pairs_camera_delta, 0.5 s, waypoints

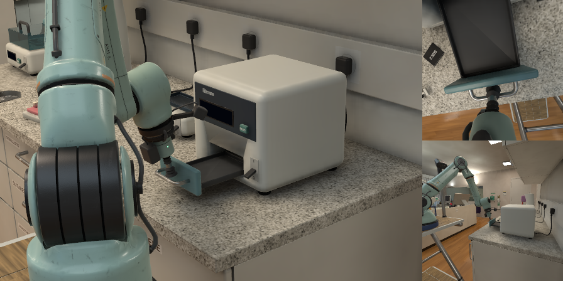R -77 70 1397, 23 84 49, 60 27 -75, 40. Camera 615, -3 -93 -36

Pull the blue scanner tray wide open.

position x=-14 y=+4 z=-9 rotation rx=-0.5 ry=+0.4 rz=+0.2
